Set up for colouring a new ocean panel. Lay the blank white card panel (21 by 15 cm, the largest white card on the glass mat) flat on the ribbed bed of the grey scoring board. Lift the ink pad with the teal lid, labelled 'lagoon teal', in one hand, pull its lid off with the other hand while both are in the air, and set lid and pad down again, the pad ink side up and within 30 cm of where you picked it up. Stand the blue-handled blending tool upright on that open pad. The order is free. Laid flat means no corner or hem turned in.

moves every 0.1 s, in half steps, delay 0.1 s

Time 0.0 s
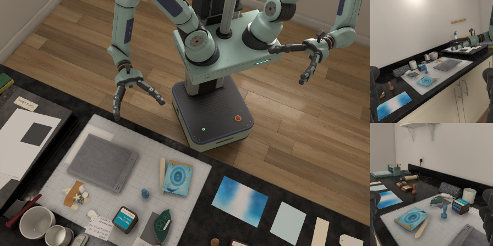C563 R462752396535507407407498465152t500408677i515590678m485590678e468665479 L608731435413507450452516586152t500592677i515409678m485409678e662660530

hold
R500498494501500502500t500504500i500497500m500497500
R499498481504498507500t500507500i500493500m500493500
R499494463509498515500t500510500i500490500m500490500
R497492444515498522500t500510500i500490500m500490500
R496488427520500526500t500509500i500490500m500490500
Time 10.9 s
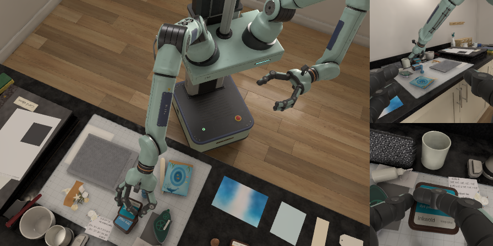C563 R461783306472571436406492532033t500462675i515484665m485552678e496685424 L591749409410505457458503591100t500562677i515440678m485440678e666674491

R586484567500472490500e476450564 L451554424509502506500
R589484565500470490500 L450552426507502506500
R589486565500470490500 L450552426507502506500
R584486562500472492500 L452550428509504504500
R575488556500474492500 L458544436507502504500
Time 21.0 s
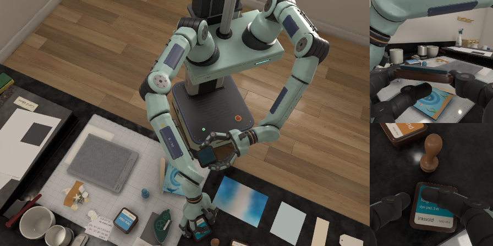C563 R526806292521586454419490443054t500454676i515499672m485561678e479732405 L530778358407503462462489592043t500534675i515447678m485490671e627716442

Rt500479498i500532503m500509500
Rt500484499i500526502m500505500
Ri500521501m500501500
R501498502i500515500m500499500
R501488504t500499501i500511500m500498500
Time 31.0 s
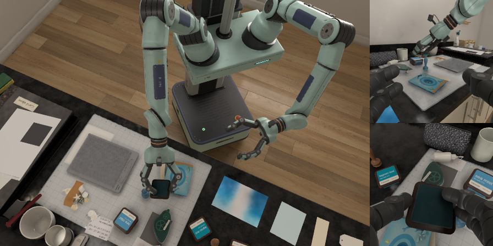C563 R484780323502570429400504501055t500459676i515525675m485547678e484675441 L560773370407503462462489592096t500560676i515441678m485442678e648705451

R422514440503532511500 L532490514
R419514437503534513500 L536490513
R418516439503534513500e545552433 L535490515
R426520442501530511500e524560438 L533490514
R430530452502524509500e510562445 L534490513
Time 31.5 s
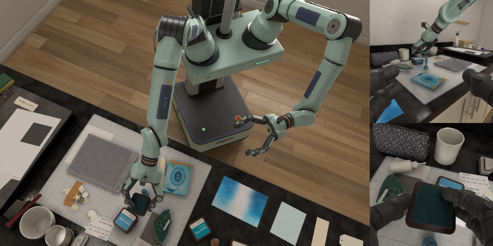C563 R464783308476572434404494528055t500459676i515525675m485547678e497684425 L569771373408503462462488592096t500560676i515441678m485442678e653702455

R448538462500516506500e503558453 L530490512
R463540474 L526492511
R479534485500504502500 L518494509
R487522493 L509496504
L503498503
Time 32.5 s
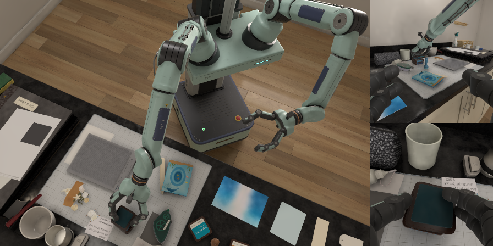C563 R450793299465571439409489540055t500459676i515525675m485547678e496698414 L577769376407503462462489592096t500560676i515441678m485442678e658699458

R502506500500500502500
R504510499501500502500
R507514498501500502500
R504516499501500502500
R504514499501500502500
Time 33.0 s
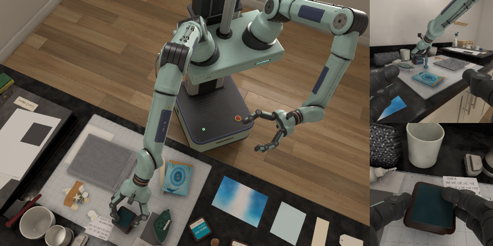C563 R451795298464571440409488540055t500459676i515525675m485547678e498700413 L577769376407503462462489592096t500560676i515441678m485442678e658699458

R504508499
R502506500
Ri500499500m500473495
hold
hold
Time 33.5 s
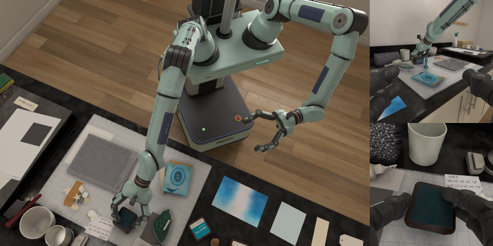C563 R451797298463571440409486540055t500459676i515525675m485547678e500701412 L577769376407503462462489592096t500560676i515441678m485442678e658699458

Rt500510498m500484498
Rt500502500i500499500m500497500
R500502500500500500500t500499500i500501500m500501500
hold
Rt500499500i500502500
Ri500502500m500501500
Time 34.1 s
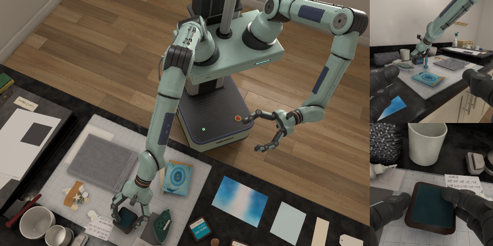C563 R452797298462570440409486540058t500457677i515525675m485550678e500701412 L577769376407503462462489592096t500560676i515441678m485442678e658699458

Rt500496500i500506501m500504500
Rt500492500i500516502m500508500
Rt500490500i500528503m500510500
Rt500492500i500532501
Ri500523500m500503500 L500500500
Ri500505500m500499500
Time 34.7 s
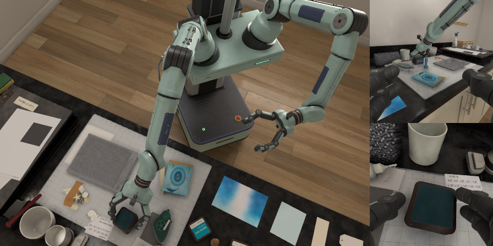C563 R451798298463571440409486540085t500447677i515551678m485559678e500701412 L577769376407503462462489592096t500560676i515441678m485442678e658699458

R500494500i500495501
R501484502m500497500
R504468507i500495500m500497500
R510452517m500497500
R518440533i500499500m500497500
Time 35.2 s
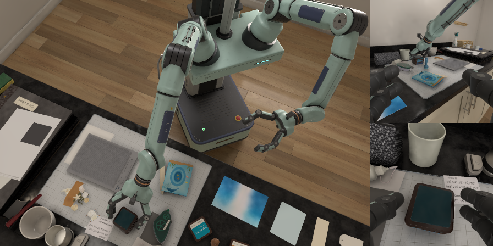C563 R452794299463571440409486540087t500446677i515554678m485557678e500699413 L577769376407503462462489592096t500560676i515441678m485442678e658699458

R532438553m500497500
R537444565502496500500m500497500
R536454563503490503500e523436555
R526464552503482505500e506448551
R519472538505472505500e473458549
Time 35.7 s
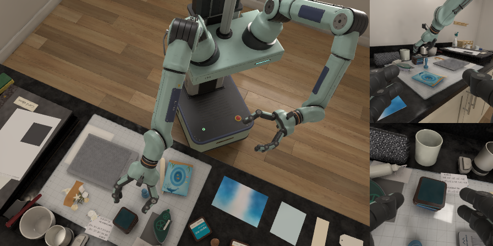C563 R459780312464570439408485537085t500446677i515553678m485554678e505682426 L577769376407503463462489592096t500560676i515441678m485442678e658699458

R513476530504466507500e449466549
R511480530504466507500e436472550
R515486532503470505500e447476547
R520496536501480502500e484480533
R525512539501488502500
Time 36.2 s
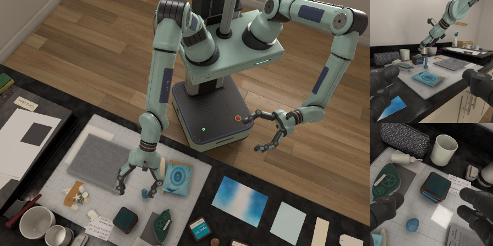C563 R464773321478570433403478510085t500446677i515553678m485553678e495673438 L577769376407503463462489592096t500560676i515441678m485442678e658699458

R526518537501494502500
R520518534
R511512523
hold
hold
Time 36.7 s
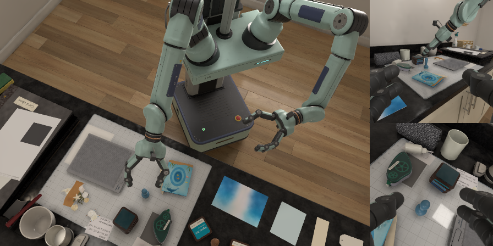C563 R469777330481570432403477504085t500446677i515553678m485553678e507670440 L577769376407503462462489592096t500560676i515441678m485442678e658699458

hold
R500502500
R500506498t500504500i500496500m500496500
R499512496t500507500i500492500m500493500
R498518493t500510500i500490500m500490500
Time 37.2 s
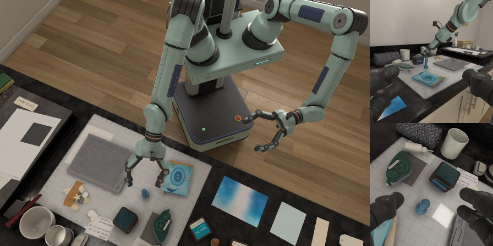C563 R469778330481571432403477504084t500446677i515553678m485552678e507670439 L577769376407503462462489592096t500560676i515441678m485442678e658699458

R496522491t500511500i500489500m500489500
R497522489t500511500i500489500m500488500
R498522491t500512500i500488500m500488500
R498522491t500512500i500488500m500488500
R498524491t500504499i500497499m500497499
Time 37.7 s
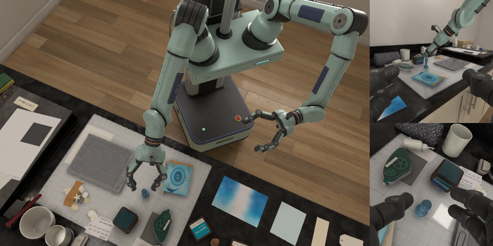C563 R468783327480571432403477504052t500462677i515537678m485537679e510674434 L577769376407504462462489592096t500560676i515441678m485442678e658699458

R498522491t500510497i500492498m500492498
R500520494t500502500i500497500m500497500
R499518496t500504499i500496499m500496499
R499518498t500510497i500492498m500492498
R499516496t500500501i500500501m500499500
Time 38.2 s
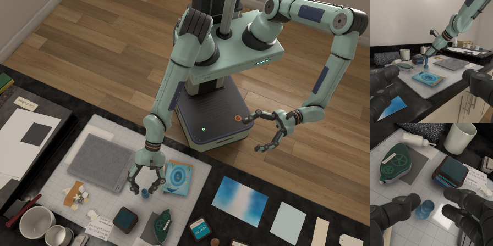C563 R468789325480571432403477504033t500472676i515528677m485528678e514679428 L577769376407503462462489592096t500560676i515441678m485442678e658699458

R499516496t500496502m500502501
R500514498
R500510498
R500506500i500501500
R500504500
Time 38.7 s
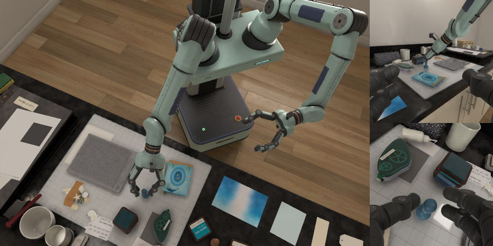C563 R468793324480571432403477504034t500471677i515527678m485527678e516682425 L577769376407503462462489592096t500560676i515441678m485442678e658699458

hold
hold
R500498500
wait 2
Rt500504500i500496500m500497500
Rt500505500i500495500m500496500
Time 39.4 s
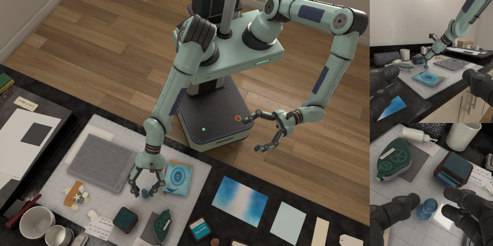C563 R468794324480571432403477504034t500471677i515528678m485527678e517682425 L577769376407503462462489592096t500560676i515441678m485442678e658699458

Rt500505500i500495500m500496500
Rt500505500i500495500m500496500
Rt500505500i500495500m500496500
Rt500505500i500495500m500496500
Rt500505500i500494500m500496500
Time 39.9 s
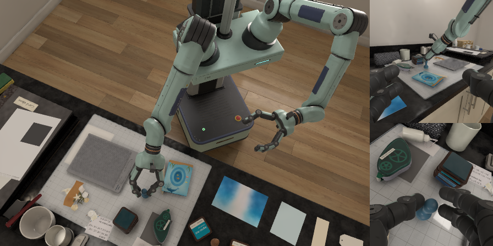C563 R468793324480571432403477504019t500479677i515520678m485521678e517682425 L577769376407503462462489592096t500560676i515441678m485442678e658699458

Rt500505500i500494500m500496500
Rt500505500i500494500m500496500
Rt500499500i500494500m500501500
Ri500494500
Ri500494500
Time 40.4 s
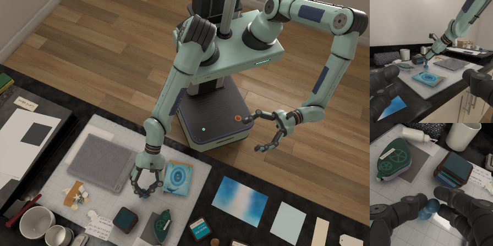C563 R468793324480571432403477504011t500482677i515512679m485520678e517682425 L577769376407503462462489592096t500560676i515441678m485442678e658699458

Rt500505499i500499499m500497499
Rt500507498i500499498m500495499
Rm500496499
Rt500504499m500496499
Rm500495499
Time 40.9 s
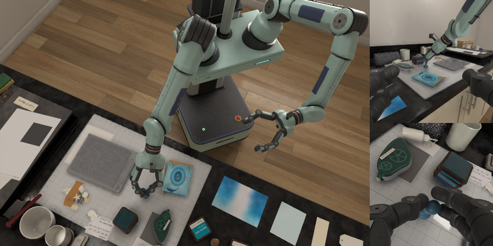C563 R468794324480571432403477504007t500485676i515509677m485520678e516682425 L577769376407503462462489592096t500560676i515441678m485442678e658699458

Rt500504499i500499500m500494499
Rt500505498m500493498
R498494500i500498500
R499486498
R496472493500498500500t500505498
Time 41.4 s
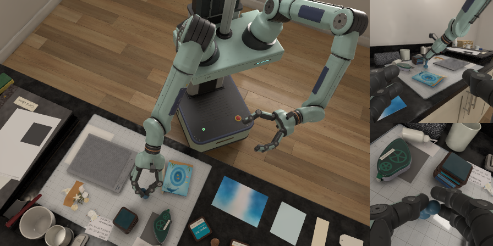C563 R468793324480571432403477504006t500485676i515508677m485520678e516682425 L577769376407503462462489592096t500560676i515441678m485442678e658699458

R492458490m500492497
R490456489500498498500t500506498
R492470490500498498500
R494482492500498500500
R496486491500498500500
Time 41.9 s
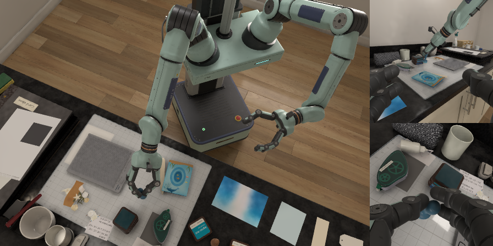C563 R466784322482571432403477502005t500485676i515507677m485519678e504677431 L577769376407503462462489592096t500560676i515441678m485442678e658699458

R498494493500496498500i500499499
R495498495502496499500
R494488492500498500500
R492476490498498501500m500491497e443502521
R496478493t500506497e448504520
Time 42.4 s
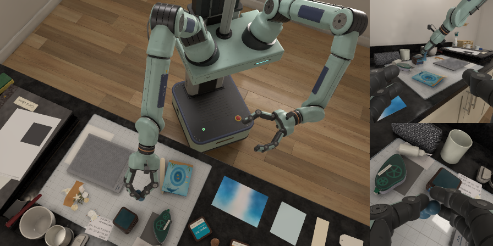C563 R465781319483571432403477500005t500486676i515507676m485519678e491677435 L576769376407504462462489592096t500560676i515441678m485442678e658699458

R491482494498498500500t500507497e457504514
R496486493500496498500e469504509
R493484486500494500500e463510507
R488478481500494500500e455518507
R481476477500494500500
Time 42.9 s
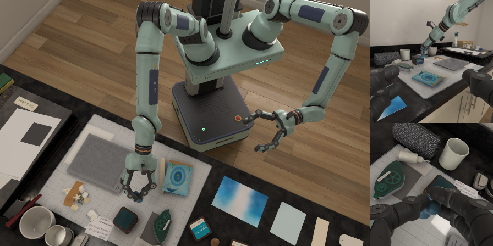C563 R463776316485571431403477497005t500486676i515506676m485519678e480678439 L577769376407503462462489592096t500560676i515441678m485442678e658699458

R482474475500492500500
R480478472498492500500
R474490463498494500500
R468504453500496500500
R465516448
